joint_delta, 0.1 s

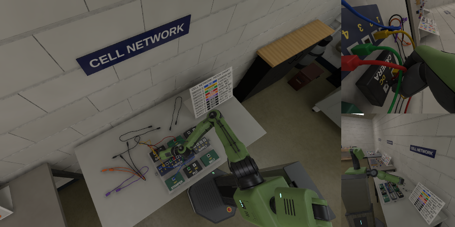R joints -32 69 119 -49 28, 411 -460 925, 20 -62 -76, 96 29 2, 1, tips 14 35 124, 16 58 126, 7 45 63, -10 43 56. Torso joints 760. Base. Camera 452 -210 2116, -16 -39 -91, -94 33 2

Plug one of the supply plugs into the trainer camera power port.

R497509496504510499t502508498i501491497m500500500r500500500 B500500500
